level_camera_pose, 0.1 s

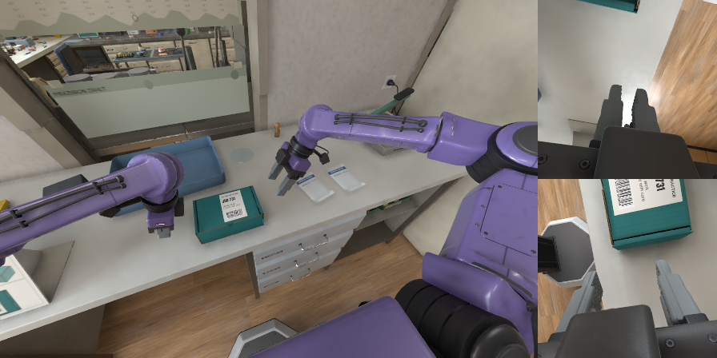R 24 417 375, -45 88 -15, -32 0 95, 60. L -276 443 235, -31 95 -5, 32 5 -95, 14. Base. Camera 596, 0 73 69, 100 0 0
R506604344455588485468500595060 L431611309469595495532505405014 B500500500

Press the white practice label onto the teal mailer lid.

done
